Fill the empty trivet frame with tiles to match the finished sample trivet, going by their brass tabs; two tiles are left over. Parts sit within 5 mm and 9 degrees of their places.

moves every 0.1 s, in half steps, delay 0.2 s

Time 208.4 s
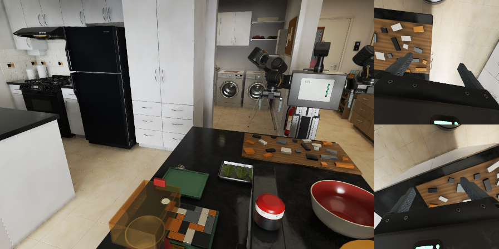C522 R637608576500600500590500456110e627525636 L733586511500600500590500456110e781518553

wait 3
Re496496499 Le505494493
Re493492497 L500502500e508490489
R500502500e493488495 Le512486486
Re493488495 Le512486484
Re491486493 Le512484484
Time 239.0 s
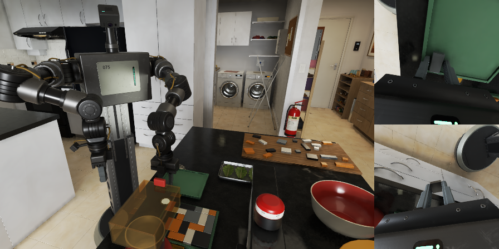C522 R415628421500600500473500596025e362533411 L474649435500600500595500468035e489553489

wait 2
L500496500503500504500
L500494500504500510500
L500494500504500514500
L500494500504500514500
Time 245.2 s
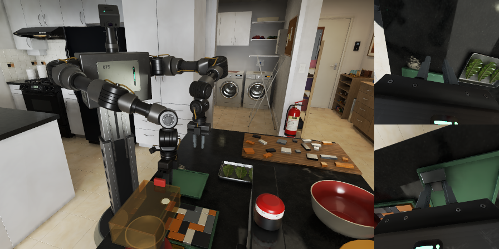C522 R477647434497599490532510594030e425554452 L514628486500600500595500468030e541534533

R491500481
R494500487
R497500492
R500500498
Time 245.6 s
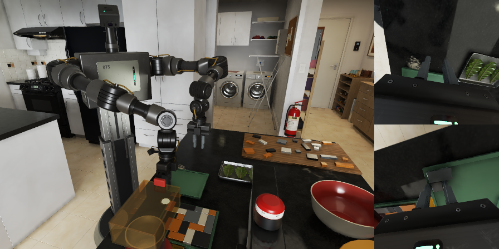C522 R475647431497600491532510594030e424554451 L514628486500600500595500468030e541534533

R500500502
R503498506
R503488508
R497474505 L495500493
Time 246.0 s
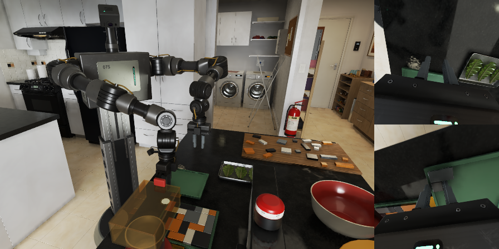C522 R476647431497599491532510594030e424554451 L514628486500600500595500468030e541534533

R475454496502500500500e467456446 L476500461e477494459
R452440489506500499500e443442420 L459500434
R426446479508500497500e420438405 L465498443
R407464474508500497500e408454407 L482498473
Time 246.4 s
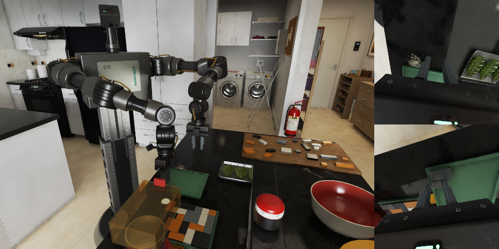C522 R472639431497600492532509594030e418546442 L510629479500600500595500468030e537533526

R399478475508500499500e402466418
R402482481508500499500
R404482481508500499500
R399486477508500499500
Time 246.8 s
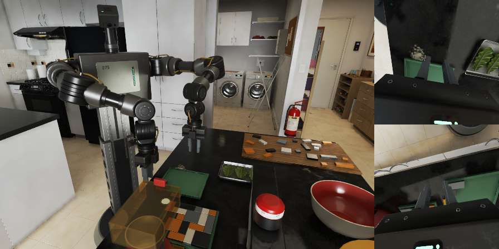C522 R455634426499600496532505595030e404540429 L507628475500600500595500468030e535533523

R396486472506500499500
R398486471
R411486478
R426486483e428484479
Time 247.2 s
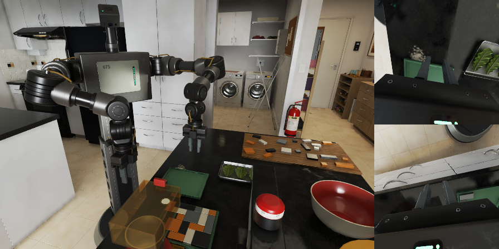C522 R435631422500600500532500595030e383537417 L508628476500600500595500468030e535533523

R448490490e449488488
R465496493e466490491
R483498495
hold
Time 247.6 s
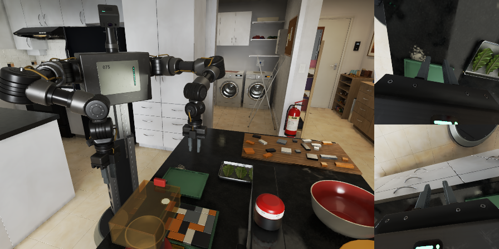C522 R422628419500600500532500595030e367535412 L508628476500600500595500468030e535533523

hold
R500500502
hold
B498500502
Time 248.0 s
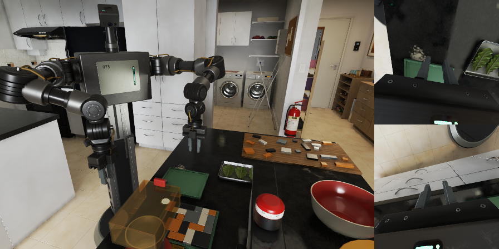C522 R420628418500600500532500595030e365534412 L508628476500600500595500468030e535533523

B491500509
B482500520
R501496506500500500500 B472499532
L500496512 B463498544
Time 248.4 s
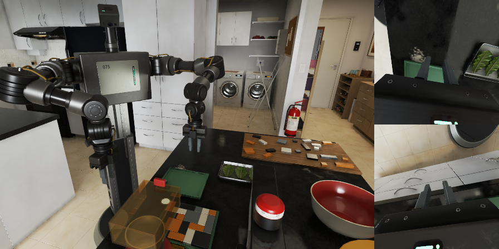C522 R422629421500600500530500596030e367534414 L508629481500600500595500470030e534533530

B454498553
B447497558
R498498500 B440497566
R498498500 B436496573
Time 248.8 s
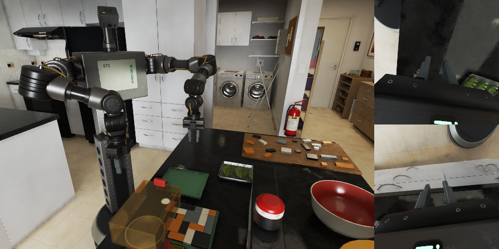C522 R431628442499600500515500599030e377534427 L507629515500600500599500485030e525533566

L496496503 B432495576
B429495580
B428495579
B429495579
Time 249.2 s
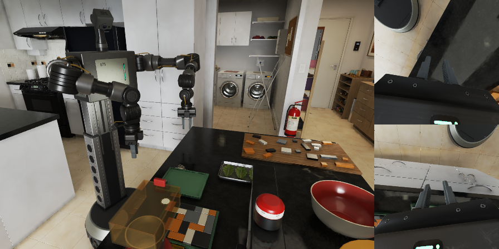C522 R437628471500600500496500600030e386534443 L497629557500600500600500504030e509533604

B430495579
B435495573
B440496567
B446496559
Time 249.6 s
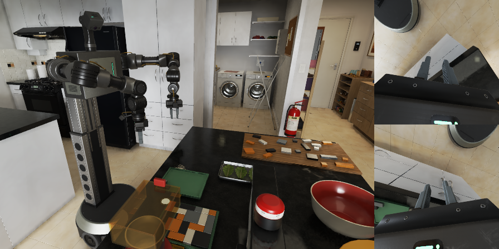C522 R435628511500600500470500595030e395534473 L472628609500600500596500530030e466533663

B453497552
R501502496 B461498543
L503502495 B470498532
R501502496 L503502493 B479499523
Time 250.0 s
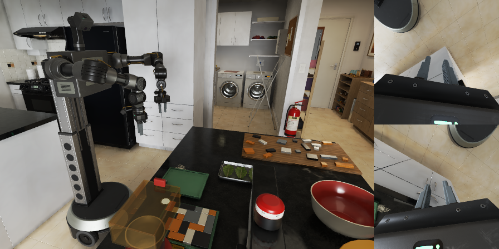C522 R430628532500600500457500590030e396534487 L452628635500600500590500543030e442533685

R503504495 B489499511
R503504493 L505502493 B499499505
L505502495 B508499509
B515499519
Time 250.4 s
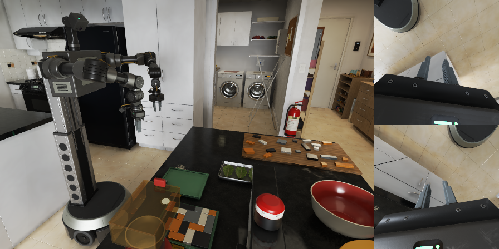C522 R426628539500600500452500588030e394534494 L443628643501600500588500548030e427533695

R505502503 L503502504 B522500530
B529500539
R503500508 B537501546
B543502552
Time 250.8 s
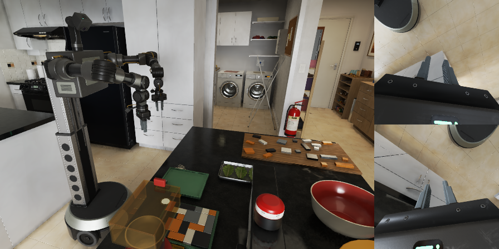C522 R439628545500600500447500585030e410534499 L449628649501600500585499553030e430533701

R506502501 L504502501 B548502559
B553503563
B558504569
B562505574
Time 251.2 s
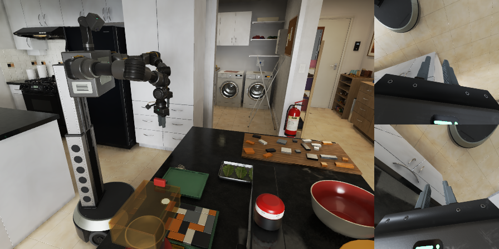C522 R468628564500600500434500575030e445534514 L462628669500600500576500565030e435533717

B566505576
R501500504 B569506578
B570506579
B571506579
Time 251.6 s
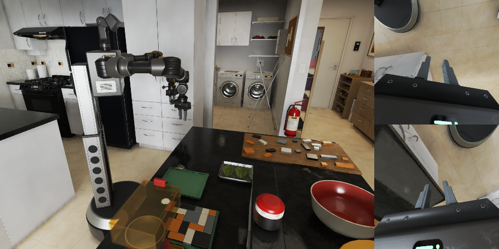C522 R497628593500600500421500562030e479534536 L472628695500600500562500578030e436533734

B573506579
B571506578
B570506576
B567506572
